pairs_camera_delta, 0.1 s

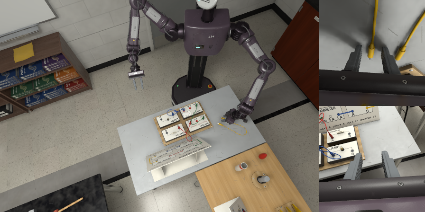R -144 -129 1351, 19 97 16, -98 19 0, 36. L 508 99 1485, -28 23 93, -48 81 -34, 36. Base. Camera 1437, -8 -43 -90

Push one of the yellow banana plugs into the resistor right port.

R: position x=+0 y=+0 z=+0 | L: position x=-1 y=+0 z=+0 rotation rx=+0.0 ry=+0.0 rz=+0.0 grip=-36 | base forward=+0 left=+0 turn_left=+0.0
